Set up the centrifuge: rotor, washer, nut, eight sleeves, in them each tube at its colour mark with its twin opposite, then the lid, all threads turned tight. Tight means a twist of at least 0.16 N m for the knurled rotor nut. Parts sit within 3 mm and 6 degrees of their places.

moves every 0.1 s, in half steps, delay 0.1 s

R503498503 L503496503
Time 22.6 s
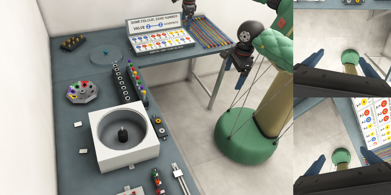C546 R562662558500600500489500599110e606621676 L593651422500600500489500599110e688614340

B501500500
B503502501
B506504502
R500498500 B509506503
B513507504
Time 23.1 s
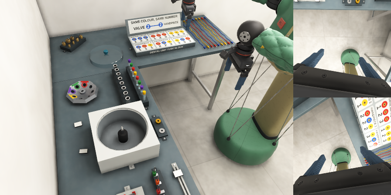C546 R560662557500600500489500599110e605621674 L593651420500600500489500599110e687614339

B516509505
B519511506
B521513507
B524514508
B526515509
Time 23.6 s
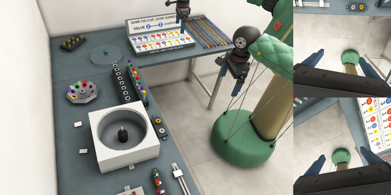C546 R551662546500600500487500599110e594621666 L586651410500600500487500599110e683614332

L502498501 B529517510
B531518510
B533519511
B534520511
B536522512
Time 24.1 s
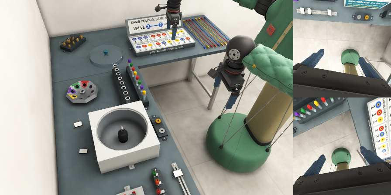C546 R534662526500600500483500598110e571621646 L575651392500600500483500598110e675615317

B537522512
B537522512
B538523513
B538523513
B537522512
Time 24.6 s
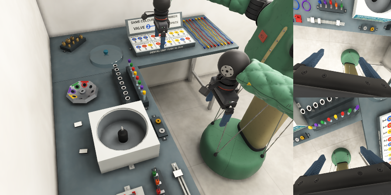C546 R518662505500600500479500598110e552621629 L564651373500600500479500598110e668615303

B538522512
B537522512
B536522512
B534520512
B533519511
